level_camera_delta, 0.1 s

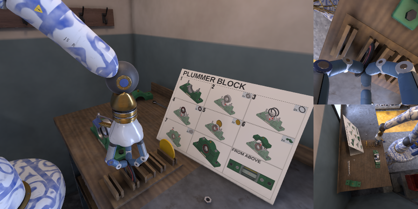R -77 370 382, 0 100 0, 78 0 62, 3, tips 0 -13 132, 6 5 132, -7 5 132. Base. Camera 1292, 0 43 90, 100 -1 0

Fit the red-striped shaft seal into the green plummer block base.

R500487500500500500497t500506497i493495495m508495493
